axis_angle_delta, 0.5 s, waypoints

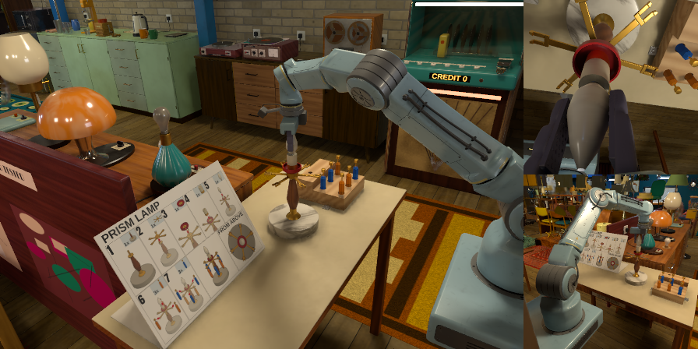R 671 -79 289, -1 0 -100, 38 -92 0, 34. Camera 113 850 760, 52 -71 -47, -82 -56 -6

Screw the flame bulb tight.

position: -0.7 -0.1 -0.2; rotation: -0.02 -0.01 -1.00 22.1; gripper: 3.0
